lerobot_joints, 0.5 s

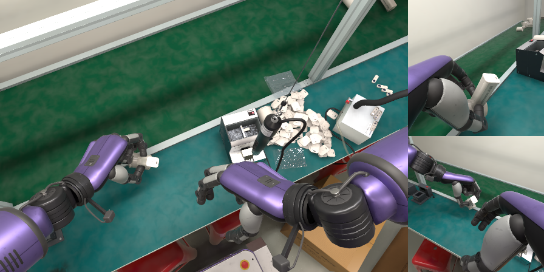R joints 129 45 -88 142 84 -66 107, 496 -47 273, -13 44 -89, 99 13 -7, 92, tips 26 23 217, 42 141 219, 11 141 219, -18 70 116, -37 68 104. L joints 139 33 -145 111 55 1 87, 777 95 106, -5 -43 -90, -83 52 -21, 9, tips 30 -57 195, 31 -105 198, 11 -79 110, -18 -75 98, -39 -73 89. Torso joints 270. Camera 446 19 1056, 32 -15 -94, -43 -90 0
{"right_j1.pos": 128.9, "right_j2.pos": 45.5, "right_j3.pos": -87.9, "right_j4.pos": 141.9, "right_j5.pos": 84.2, "right_j6.pos": -66.3, "right_j7.pos": 107.2, "right_grip.pos": 55, "right_thumb_x.pos": 25.9, "right_thumb_y.pos": 22.8, "right_thumb_z.pos": 217.1, "right_index_x.pos": 41.6, "right_index_y.pos": 140.8, "right_index_z.pos": 219.1, "right_middle_x.pos": 10.7, "right_middle_y.pos": 141.3, "right_middle_z.pos": 219.0, "right_ring_x.pos": -17.6, "right_ring_y.pos": 70.3, "right_ring_z.pos": 115.8, "right_little_x.pos": -37.3, "right_little_y.pos": 67.9, "right_little_z.pos": 104.2, "left_j1.pos": 138.7, "left_j2.pos": 33.1, "left_j3.pos": -144.5, "left_j4.pos": 111.1, "left_j5.pos": 55.2, "left_j6.pos": 0.7, "left_j7.pos": 87.0, "left_grip.pos": 5, "left_thumb_x.pos": 29.8, "left_thumb_y.pos": -56.8, "left_thumb_z.pos": 195.2, "left_index_x.pos": 31.2, "left_index_y.pos": -105.2, "left_index_z.pos": 197.6, "left_middle_x.pos": 11.4, "left_middle_y.pos": -79.1, "left_middle_z.pos": 109.8, "left_ring_x.pos": -17.9, "left_ring_y.pos": -75.4, "left_ring_z.pos": 98.2, "left_little_x.pos": -38.7, "left_little_y.pos": -73.2, "left_little_z.pos": 89.2, "t1.pos": 270.1}

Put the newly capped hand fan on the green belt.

{"right_j1.pos": 142.1, "right_j2.pos": 45.6, "right_j3.pos": -85.0, "right_j4.pos": 141.9, "right_j5.pos": 106.3, "right_j6.pos": -84.0, "right_j7.pos": 102.9, "right_grip.pos": 55, "right_thumb_x.pos": 25.4, "right_thumb_y.pos": 22.6, "right_thumb_z.pos": 217.1, "right_index_x.pos": 41.6, "right_index_y.pos": 140.9, "right_index_z.pos": 219.1, "right_middle_x.pos": 10.7, "right_middle_y.pos": 141.3, "right_middle_z.pos": 219.0, "right_ring_x.pos": -17.7, "right_ring_y.pos": 70.3, "right_ring_z.pos": 115.7, "right_little_x.pos": -37.1, "right_little_y.pos": 68.7, "right_little_z.pos": 103.5, "left_j1.pos": 140.1, "left_j2.pos": 24.2, "left_j3.pos": -145.9, "left_j4.pos": 105.5, "left_j5.pos": 50.0, "left_j6.pos": -2.3, "left_j7.pos": 81.6, "left_grip.pos": 0, "left_thumb_x.pos": 33.0, "left_thumb_y.pos": -75.9, "left_thumb_z.pos": 188.1, "left_index_x.pos": 34.4, "left_index_y.pos": -85.0, "left_index_z.pos": 188.2, "left_middle_x.pos": 11.4, "left_middle_y.pos": -78.6, "left_middle_z.pos": 109.7, "left_ring_x.pos": -18.2, "left_ring_y.pos": -75.3, "left_ring_z.pos": 98.1, "left_little_x.pos": -37.7, "left_little_y.pos": -72.8, "left_little_z.pos": 89.1, "t1.pos": 269.9}
